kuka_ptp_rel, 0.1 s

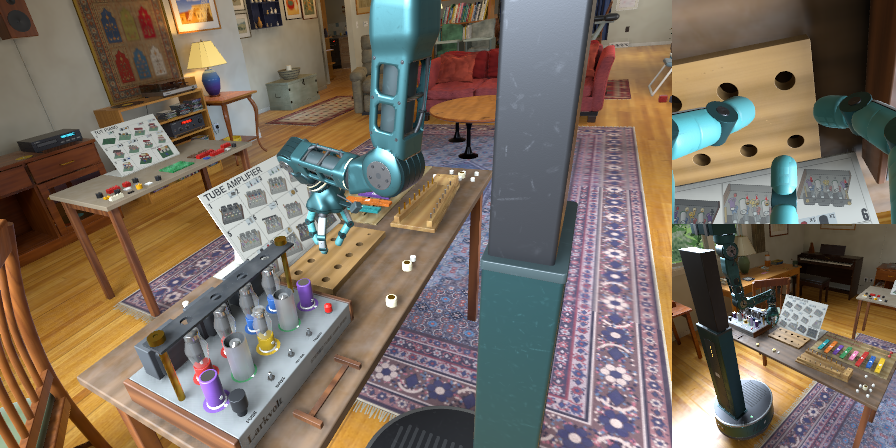R joints 12 1 95 -31 -110 -68, 350 -94 129, 8 9 -99, 64 76 12, 44, tips 0 -30 152, 26 15 152, -26 15 152. Torso joints 842. Base. Camera -170 627 627, 50 -74 -45, -86 -50 -12

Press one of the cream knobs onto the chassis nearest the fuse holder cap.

PTP_REL {A1 2.32, A2 -2.39, A3 -0.23, A4 2.34, A5 -0.67, A6 6.56}
GRIP(43.6)
